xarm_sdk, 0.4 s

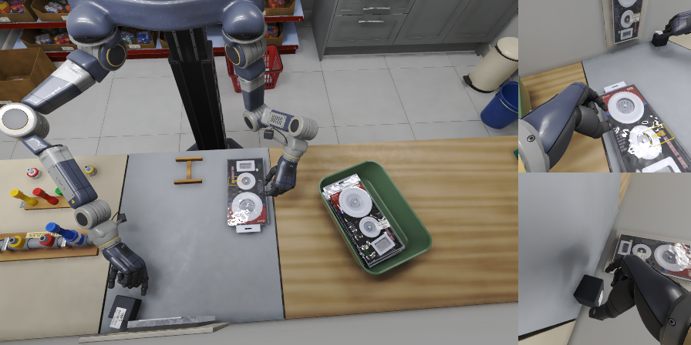R 719 -158 64, 78 -21 -58, 24 97 -2, 56, tips 15 -2 124, 15 95 125, 6 44 74, -10 40 66, -21 39 60. L 430 263 86, 0 -47 -88, -100 0 0, 9, tips 15 -30 124, 16 -64 125, 6 -44 74, -10 -40 66, -21 -39 59. Base. Camera 809 203 951, -45 4 -89, 5 100 2
right.set_servo_cartesian([719.1, -157.5, 64.3, -178.5, 54.2, 167.1])
right.set_gripper_position(498)
right.move_thumb(15.2, -1.9, 124.3)
right.move_index(15.0, 95.0, 125.5)
right.move_middle(6.3, 43.8, 74.3)
right.move_ring(-10.0, 40.2, 66.1)
right.move_little(-21.4, 39.0, 59.8)
left.set_servo_cartesian([430.2, 263.1, 86.5, 179.9, -28.1, -90.0])
left.set_gripper_position(82)
left.move_thumb(15.2, -29.5, 124.2)
left.move_index(15.7, -64.1, 125.0)
left.move_middle(6.2, -43.6, 74.5)
left.move_ring(-9.8, -40.2, 66.0)
left.move_little(-21.3, -39.2, 59.5)
base.move(0.0, 0.0, 0.0)

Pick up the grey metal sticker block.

right.set_servo_cartesian([732.8, -160.1, 57.8, -179.5, 54.6, 166.2])
right.set_gripper_position(500)
right.move_thumb(15.3, -1.9, 124.3)
right.move_index(14.5, 95.3, 125.3)
right.move_middle(6.3, 43.8, 74.0)
right.move_little(-20.7, 39.1, 59.8)
left.set_servo_cartesian([430.2, 263.0, 86.4, 179.9, -28.2, -90.0])
left.set_gripper_position(84)
left.move_thumb(15.3, -29.4, 124.2)
left.move_index(15.5, -64.5, 125.1)
left.move_middle(6.1, -43.5, 74.6)
left.move_ring(-9.8, -40.2, 65.7)
left.move_little(-21.1, -39.2, 59.5)
base.move(0.0, -0.1, 0.0)
